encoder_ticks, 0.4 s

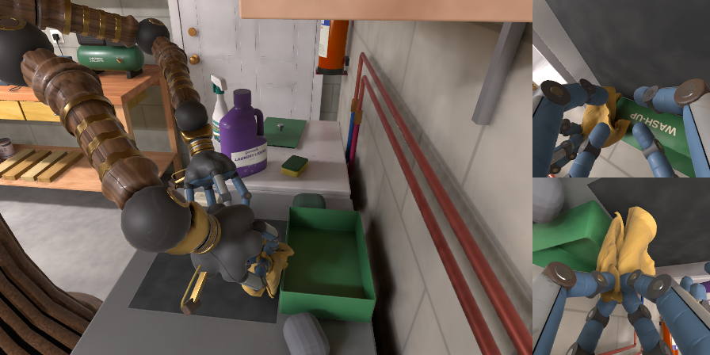R joints -39 83 109 73 135 83 18, 873 3 146, 28 63 -72, -52 73 44, 12, tips 0 -22 176, 12 -5 180, 1 9 179, -16 -3 179. L joints 54 75 -111 103 61 -28 12, 758 118 100, 47 -54 -70, -46 52 -71, 49, tips 0 34 179, 34 0 179, 0 -34 179, -34 0 179. Torso joints 434. Base. Camera 1006 -459 610, -21 82 -52, 97 25 0
1600,2995,3285,2879,3579,2995,2249,12,0,-22,176,12,-5,180,1,9,179,-16,-3,179,2664,2902,782,3222,2738,1725,2188,49,0,34,179,34,0,179,0,-34,179,-34,0,179,434,0,0,2048

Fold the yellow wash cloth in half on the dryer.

1568,2995,3250,2885,3529,2958,2349,0,0,-2,163,-28,0,148,0,-29,148,22,0,151,2678,2843,794,3187,2782,1786,2221,50,0,34,179,35,0,179,0,-35,179,-35,0,179,434,0,0,2048
